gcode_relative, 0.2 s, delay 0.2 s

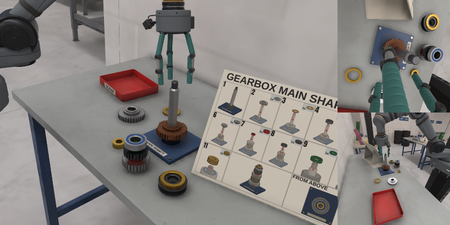R 561 -285 199, -11 -21 -97, -51 -83 24, 83. Camera -102 -951 614, 61 62 -49, 73 -68 5

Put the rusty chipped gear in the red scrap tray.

G91 G1 X-4.3 Y-3.8 Z-27.0 A-0.5 B0.4 C0.1 S83.0
